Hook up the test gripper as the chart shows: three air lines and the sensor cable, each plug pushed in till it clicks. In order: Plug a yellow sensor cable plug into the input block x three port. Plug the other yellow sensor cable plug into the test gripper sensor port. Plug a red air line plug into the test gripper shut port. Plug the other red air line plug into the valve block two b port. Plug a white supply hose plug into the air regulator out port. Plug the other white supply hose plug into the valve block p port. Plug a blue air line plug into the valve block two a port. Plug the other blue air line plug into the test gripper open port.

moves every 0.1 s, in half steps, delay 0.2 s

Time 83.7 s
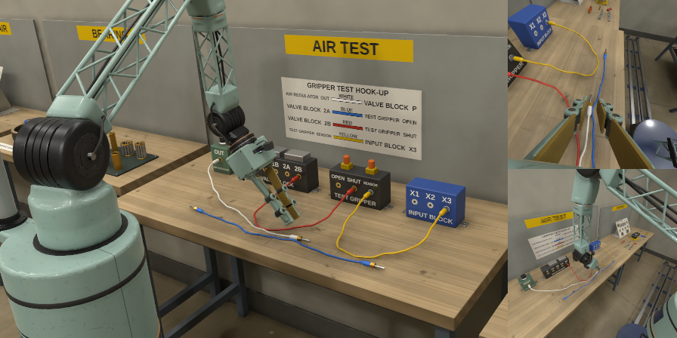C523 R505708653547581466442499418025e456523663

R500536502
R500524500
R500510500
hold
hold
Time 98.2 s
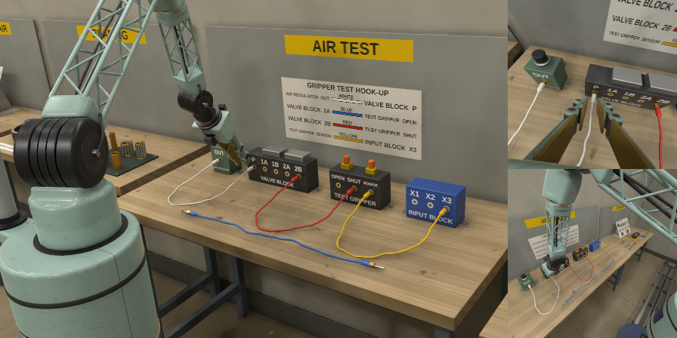C523 R467698752531582548584500446024e429520672

R468500462498464502500
R468502460498462502500
R468504462498460502500
R468504464501460504500
R470504464501460504500
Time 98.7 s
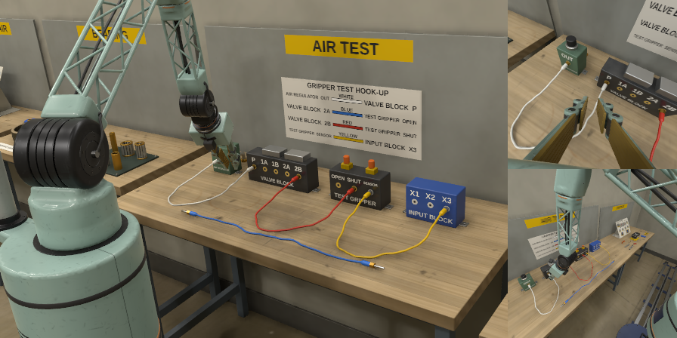C523 R458697742516582555597498474024e434514666

R470506464499460504500
R471506466499458504500
R473506468501458504500
R473506466501460504500
R470504464499460504500
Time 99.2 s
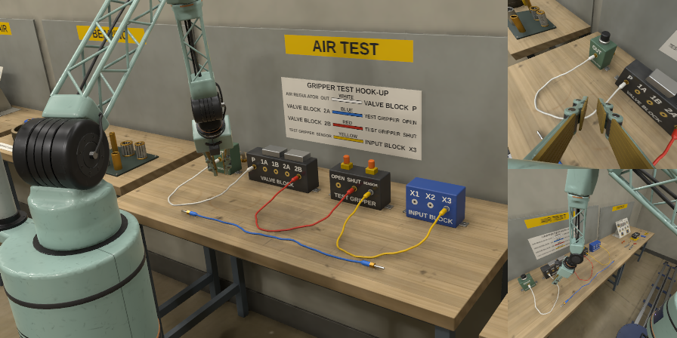C523 R450698733496582557599498510025e443513663

R470506464499458504500
R473508466499458504500
R470510464499460504500
R470510464501460504500
R470512462500460502500
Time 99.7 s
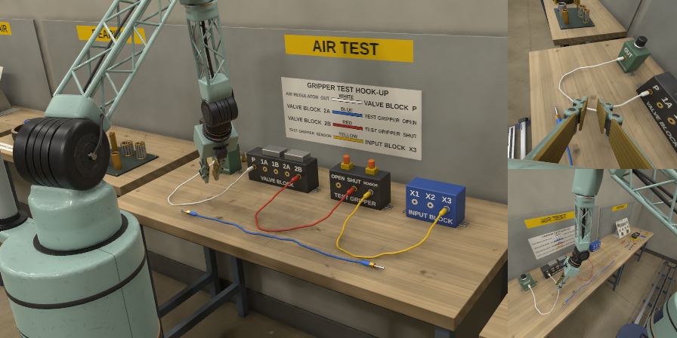C523 R442699724476582552590498544025e452514660

R470516460498460502500
R465520459498460502500
R467524458499462504500
R470526462499466504500
R473526466498474502500
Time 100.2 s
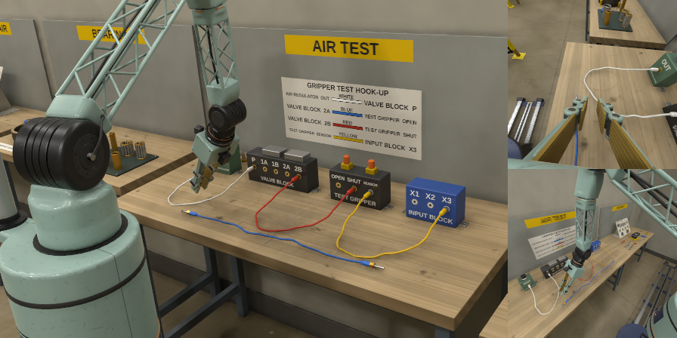C523 R433703713460582541569498572025e457517659

R477524471498482502500
R483520480498490502500
hold
R498502498500498500500
hold
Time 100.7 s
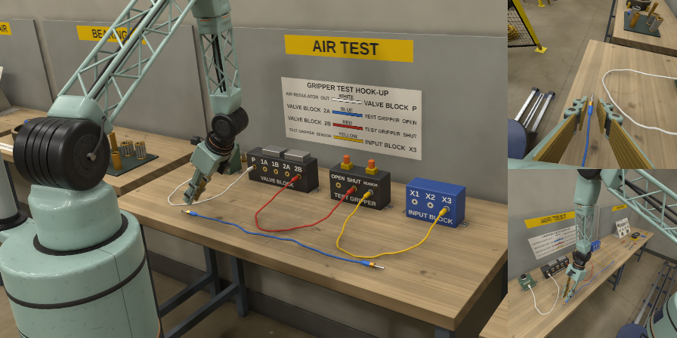C523 R427709706452581533555499583025e459523662

hold
R500518500498502500500
R500536500498504502500
R500546502
R500544502
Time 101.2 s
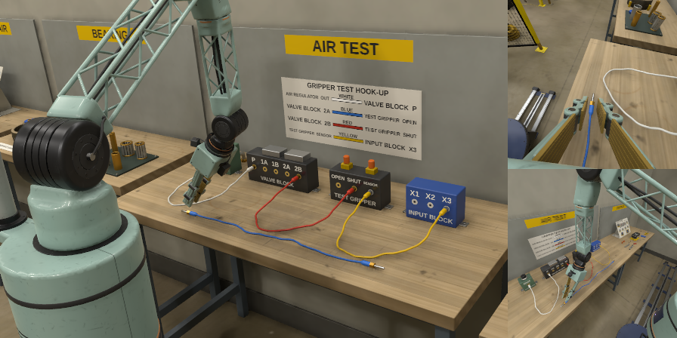C523 R427711706452582532556500583025e459524663

R500534500500502500500
R500522500
R500508500
hold
R500502500
